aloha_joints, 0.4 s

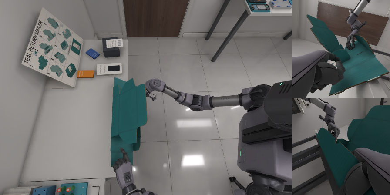R joints 42 -3 73 73 -69 -88, 697 -18 784, 56 59 -58, -6 73 68, 96, tips 16 -8 123, 26 105 124, 5 106 125, -16 107 122, -39 101 104. L joints 30 30 104 76 -64 -68, 642 275 846, 73 -23 -65, -16 86 -48, 0, tips 33 -78 94, 26 -110 122, 5 -40 64, -11 -37 59, -27 -36 55. Torso joints 199. Base. Camera 528 241 1667, 9 -39 -91, -95 -30 3
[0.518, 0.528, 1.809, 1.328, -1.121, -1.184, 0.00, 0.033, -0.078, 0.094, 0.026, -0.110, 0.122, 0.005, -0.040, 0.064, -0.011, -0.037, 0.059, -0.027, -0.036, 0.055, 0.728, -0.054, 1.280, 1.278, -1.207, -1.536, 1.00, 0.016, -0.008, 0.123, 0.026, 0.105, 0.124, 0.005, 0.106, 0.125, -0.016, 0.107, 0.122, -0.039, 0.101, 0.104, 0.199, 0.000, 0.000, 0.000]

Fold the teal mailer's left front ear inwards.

[0.122, 0.577, 2.112, 1.051, -0.780, -1.019, 0.00, 0.033, -0.078, 0.095, 0.027, -0.110, 0.122, 0.005, -0.040, 0.064, -0.011, -0.037, 0.059, -0.027, -0.036, 0.055, 0.751, -0.057, 1.210, 1.288, -1.201, -1.556, 0.88, 0.015, -0.008, 0.123, 0.026, 0.106, 0.124, 0.005, 0.087, 0.127, -0.016, 0.106, 0.122, -0.040, 0.102, 0.103, 0.198, 0.000, 0.000, 0.000]
